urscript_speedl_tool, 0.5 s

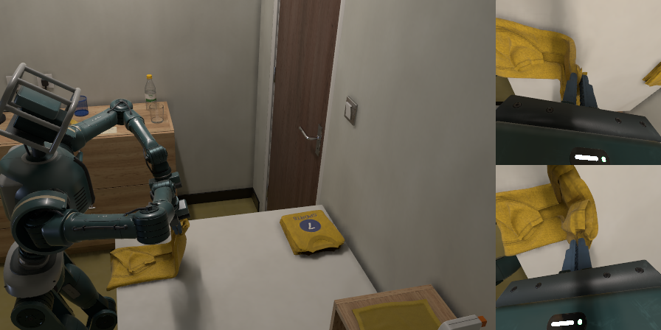R -206 1095 1378, 14 95 26, 95 -21 23, 2. L -244 1101 1524, 24 96 -15, 95 -20 24, 8. Base. Camera 2077, 2 51 86, 100 -3 0

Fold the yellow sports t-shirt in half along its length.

speedl(in_tool([0.006, -0.111, -0.031, -0.26, 0.00, -0.06]), a=5) # right
rq_move(251) # right
speedl(in_tool([-0.008, -0.111, -0.031, -0.25, 0.00, 0.05]), a=5) # left
rq_move(238) # left
set_base([0.000, 0.000, 0.000])
